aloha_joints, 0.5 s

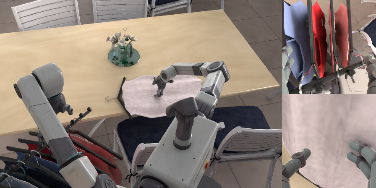R joints 6 87 -39 72 -83 32 26, 439 -704 54, 35 -15 -93, -66 66 -36, 69, tips 0 -43 146, 12 44 147, -12 42 147. L joints -8 146 40 74 -37 114 -67, 408 257 745, 0 0 -100, 0 -100 0, 126, tips 0 75 145, 12 -74 147, -12 -74 147. Torso joints 300. Camera -144 797 1728, 28 -62 -73, -87 -48 7
[-0.139, 2.547, 0.700, 1.298, -0.651, 1.985, -1.163, 1.00, 0.000, 0.075, 0.145, 0.012, -0.074, 0.147, -0.012, -0.074, 0.147, 0.102, 1.521, -0.677, 1.259, -1.443, 0.551, 0.447, 0.54, 0.000, -0.043, 0.146, 0.012, 0.044, 0.147, -0.012, 0.042, 0.147, 0.300]

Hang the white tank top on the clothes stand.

[-0.139, 2.546, 0.699, 1.298, -0.652, 1.985, -1.163, 1.00, 0.000, 0.075, 0.145, 0.012, -0.074, 0.147, -0.012, -0.074, 0.147, 0.171, 1.509, -0.606, 1.319, -1.579, 0.732, 0.564, 0.45, 0.000, -0.036, 0.146, 0.012, 0.040, 0.147, -0.012, 0.036, 0.147, 0.300]
